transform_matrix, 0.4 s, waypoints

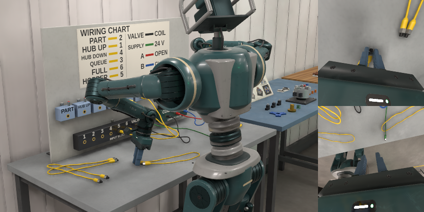R 299 -307 277, -26 0 -96, 1 -100 0, 28. L 373 85 14, 10 23 -97, 92 -39 0, 15. Base. Camera -870 1281 723, 66 -71 -26, -73 -68 -1
right matrix: 0.964 0.009 -0.264 0.299 0.009 -1.000 0.001 -0.307 -0.264 -0.003 -0.965 0.277; gripper: 0.028
left matrix: 0.380 0.920 0.100 0.373 0.889 -0.393 0.234 0.085 0.255 -0.001 -0.967 0.014; gripper: 0.015
base: 0.000 0.000 0.000

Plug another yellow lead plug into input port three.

right matrix: 0.964 0.009 -0.264 0.299 0.009 -1.000 0.000 -0.306 -0.264 -0.003 -0.964 0.277
left matrix: 0.380 0.920 0.097 0.390 0.889 -0.392 0.238 0.083 0.257 -0.004 -0.966 0.015; gripper: 0.000
